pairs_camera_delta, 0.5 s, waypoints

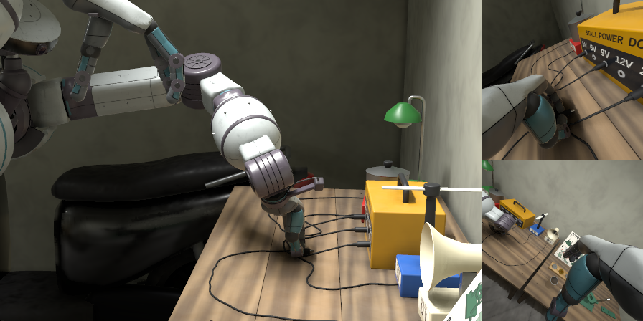R -173 -106 1061, 0 98 22, 100 0 1, 119, tips 21 -14 152, 30 130 154, 6 130 155. L 131 212 1605, 18 96 20, -12 22 -97, 0, tips 25 -42 133, 28 -69 135, 9 -54 87. Base. Camera 558, 0 -98 -22

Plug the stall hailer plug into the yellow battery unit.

R: position x=+0 y=+0 z=+0 | L: position x=+7 y=-8 z=-2 rotation rx=+0.2 ry=+0.2 rz=+0.0 grip=+1 thumb thumb_x=+0 thumb_y=-7 thumb_z=-3 index index_x=+1 index_y=+7 index_z=-4 middle middle_x=+0 middle_y=+0 middle_z=-6 | base forward=+0 left=+0 turn_left=+0.0
